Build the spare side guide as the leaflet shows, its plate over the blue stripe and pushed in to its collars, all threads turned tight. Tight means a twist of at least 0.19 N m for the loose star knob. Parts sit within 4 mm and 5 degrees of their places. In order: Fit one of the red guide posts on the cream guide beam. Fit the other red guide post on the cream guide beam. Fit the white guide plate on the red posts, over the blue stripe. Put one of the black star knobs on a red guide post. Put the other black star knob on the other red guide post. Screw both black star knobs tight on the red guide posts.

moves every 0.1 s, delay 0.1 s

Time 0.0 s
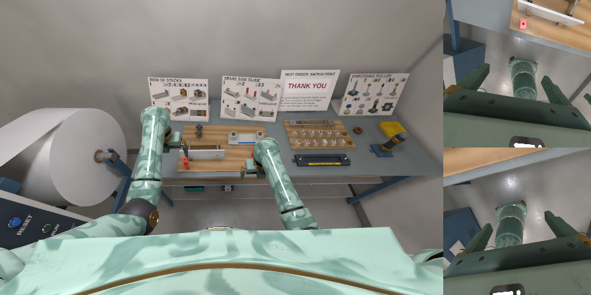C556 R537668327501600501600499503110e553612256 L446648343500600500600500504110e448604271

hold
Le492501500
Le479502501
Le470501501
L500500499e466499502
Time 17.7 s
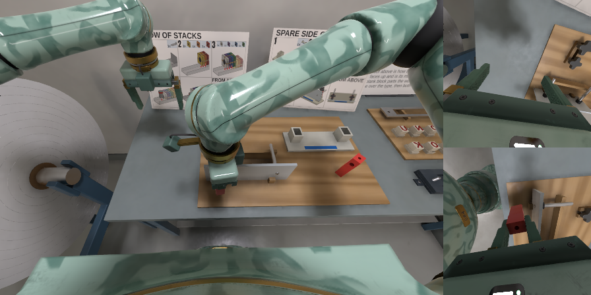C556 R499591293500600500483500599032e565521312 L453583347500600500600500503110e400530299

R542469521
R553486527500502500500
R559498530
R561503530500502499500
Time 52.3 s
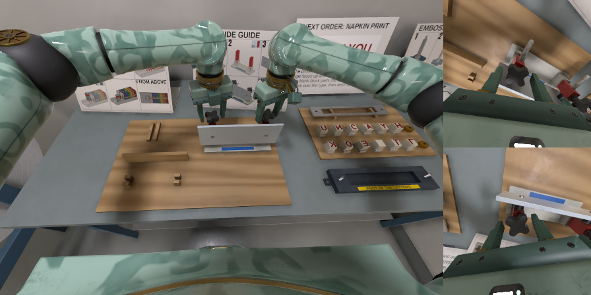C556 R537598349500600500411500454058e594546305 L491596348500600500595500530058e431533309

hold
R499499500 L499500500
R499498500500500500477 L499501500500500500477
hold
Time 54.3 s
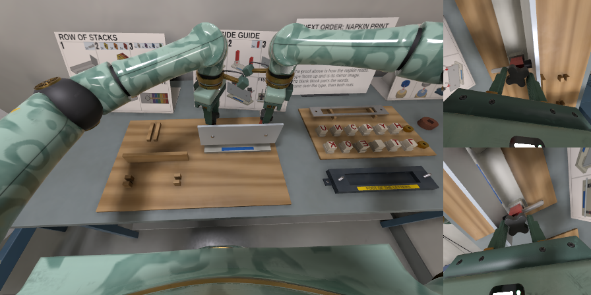C556 R536598349500600500534500594041e592529306 L491596348500600501451500413041e431550308

R499499498499559500500 L501498498499559500500
R499499498500559500500 L501498498499560499500
R499499498500559500500 L501498499499559499500
R499499499499560501500e492483500 L501498499499559500500e509515496
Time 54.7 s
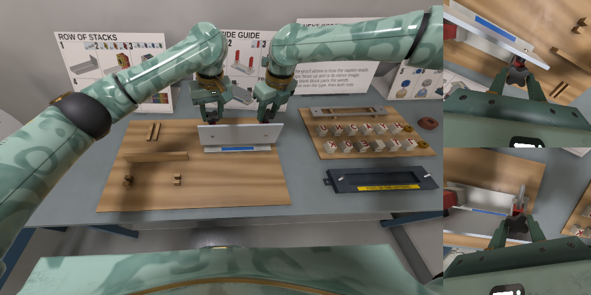C556 R536598349501600501594499533041e590523306 L491596348500600500401500483041e433556307

R500499499499559501500 L501498499499559500500
R499499499500559501500 L501499499499560500500
R499499499500558500500e496493500 L501499499499558500500e504505499
R499499499500553500500e500501500 L501499499500553500500e501501500
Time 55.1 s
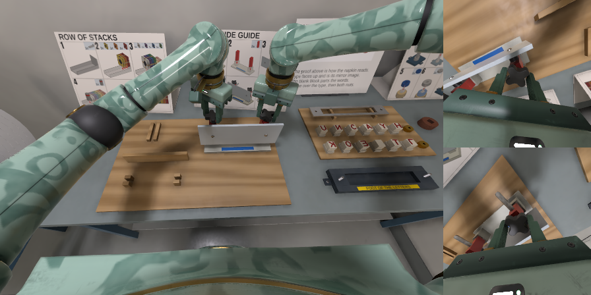C556 R537598349501600500585500447041e587516305 L491596348500600500425500566041e437562305

R499499500500545501500 L501499499500545500500e499499500
R499499500500527501500 L501499499500527500500
hold
L500499499500501499500
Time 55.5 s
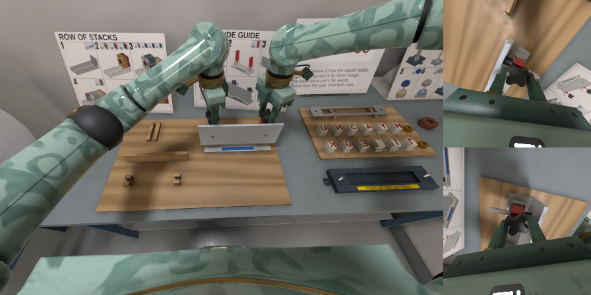C556 R537598349501600500545499411041e586515305 L491596348499600500470500595041e437562305

hold
hold
L501498500
R499499499500499501510 L501498500500500500510
R499499499500499501504 L501498499500500500504
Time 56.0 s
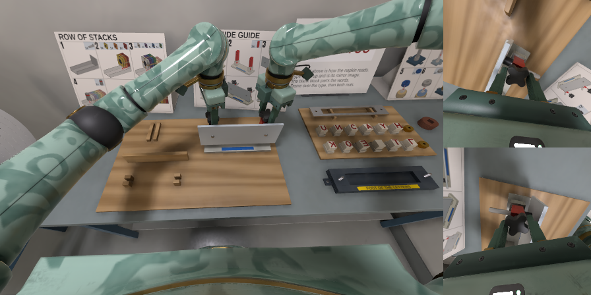C556 R536598349501600500545499411041e586515305 L491597348500600500470500595041e436562305

R500496500 L501494499
R501485500 L500484499
R500477500501494500500 L500477499500494499500
R499482499501477500500 L500484499500477500500
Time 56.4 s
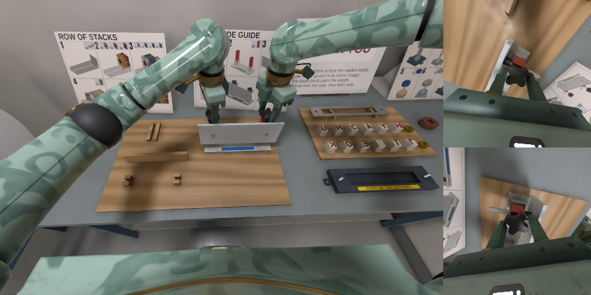C556 R536596349500600499545499411046e586513305 L491594348499600500470500595041e436560306

R499493499500460501512 L500494499500460500513
R501501499499448500500 L499500500500448500500
R501501500500443500500 L500500500501443500500
R500500499500441500500 L499500500501441500500
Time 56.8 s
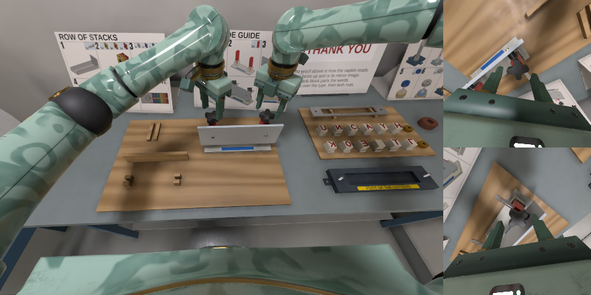C556 R536592349500600500584500446058e589516304 L491590348500600500426500567058e434553308

R500500499500441500500 L499499499500441500500
R500500500500441500500 L500499499500441500500e496488501
R500500500500440500500 L500500500501440500500
R500500499500441501500 L500500500501441500500
